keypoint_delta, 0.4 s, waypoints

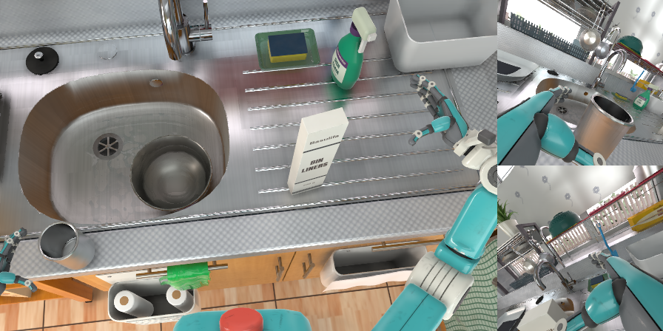R 242 607 347, -98 7 18, 18 0 98, 63, tips 10 -25 70, 14 87 70, 2 88 71, -8 88 69, -21 83 54. L -401 848 167, 92 17 34, 34 7 -94, 63, tips 10 24 70, 14 -88 70, 2 -88 71, -8 -88 69, -21 -83 54. Camera 1676, 0 92 38, 100 0 0

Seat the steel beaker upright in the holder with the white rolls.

R500500500501500504500500495t500499501i500500500m500499500r500500500l500500500 L510456526479557449516549457t500500500i500500500m500500500r500500500l500500500
